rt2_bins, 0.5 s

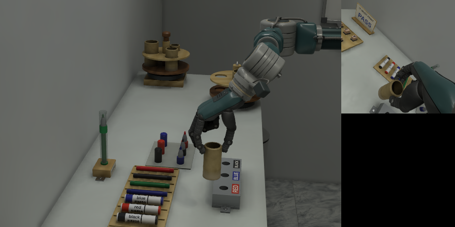R 547 201 183, 0 0 -100, 99 15 0, 35, tips 15 21 124, 24 71 125, 6 70 125, -9 40 58, -21 40 53. Base. Camera 496 1391 723, 12 -92 -36, -99 -13 2

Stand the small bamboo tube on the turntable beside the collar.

0 130 33 140 128 128 96 203 128 129 127 127 127 128 128 127 127 127 129 128 128 129 127 128 128 128
